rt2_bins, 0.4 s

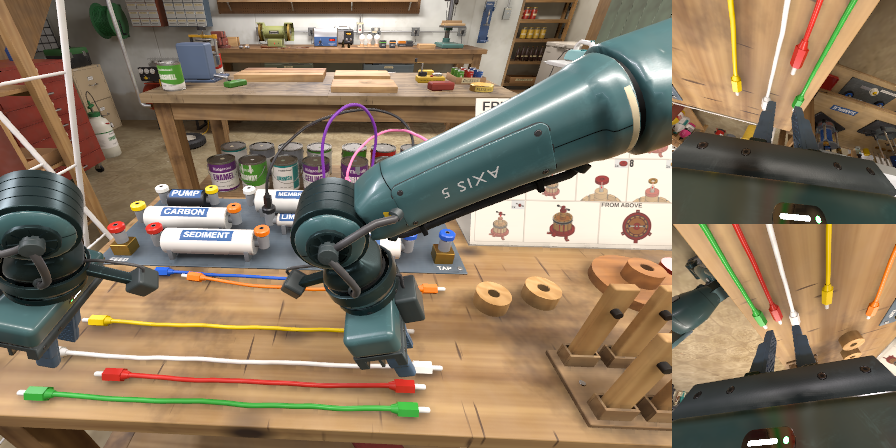R 350 -69 68, 5 -40 -91, 99 -7 8, 24. L 346 350 69, 3 39 -92, -100 -4 -5, 24. Base. Head 2 33. Camera 118 3 403, 84 3 -55, 3 -100 0

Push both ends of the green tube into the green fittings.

0 106 128 123 111 142 141 200 110 144 123 147 139 117 200 128 128 128 128 128
